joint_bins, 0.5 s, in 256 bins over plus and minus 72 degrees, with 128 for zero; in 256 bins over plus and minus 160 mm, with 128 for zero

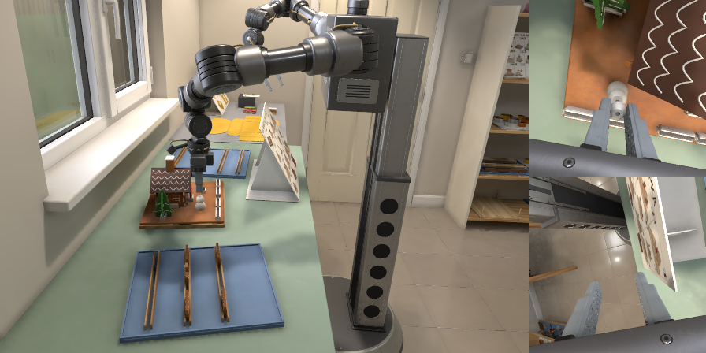R joints 123 53 -126 129 -66 42 -103, 312 -297 341, -48 24 -84, 87 3 -49, 40. L joints 85 29 -114 94 -64 -7 -15, 514 235 104, 1 0 -100, 19 -98 0, 17. Torso joints 834. Base. Camera 229 1401 636, 6 -92 -38, -100 -8 3

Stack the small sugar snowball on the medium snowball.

128 128 128 128 128 128 128 92 126 127 127 125 129 128 125 0 128 128 128 128
